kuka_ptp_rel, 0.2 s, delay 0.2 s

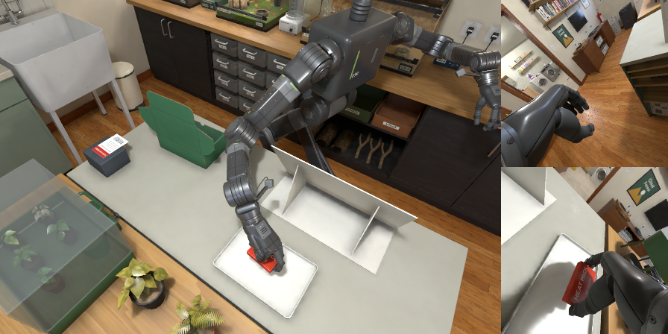R joints -15 51 47 82 68 -74 -45, 311 -668 869, 2 -12 -99, 99 12 0, 86, tips 15 -2 125, 24 98 126, 7 98 126, -10 42 56, -22 42 51. L joints 35 63 -30 120 62 -56 14, 471 241 986, 22 -13 -97, -83 49 -26, 30, tips 15 -25 124, 21 -69 125, 4 -70 125, -12 -70 121, -28 -72 110. Torso joints 307. Base. Camera 568 -941 1660, -51 43 -75, 63 77 1

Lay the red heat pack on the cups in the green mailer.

R: PTP_REL {A1 -5.12, A2 -4.61, A3 7.01, A4 6.29, A5 2.30, A6 -3.46, A7 -3.12}
R: GRIP(71.0)
